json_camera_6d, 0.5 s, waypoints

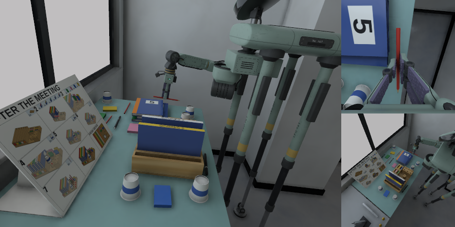R -34 -110 1261, -19 92 36, -5 -37 93, 7. Base. Camera 1269, 10 -91 -41
{"arm": {"position": [-0.034, -0.110, 1.261], "rotation": [-0.981, -0.153, -0.116, -0.052, -0.372, 0.927], "gripper": 0.007}, "base": [0.000, 0.000, 0.000]}

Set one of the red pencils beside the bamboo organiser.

{"arm": {"position": [-0.070, -0.095, 1.147], "rotation": [-0.893, -0.066, -0.444, -0.386, -0.394, 0.834], "gripper": 0.001}, "base": [0.000, 0.000, 0.000]}
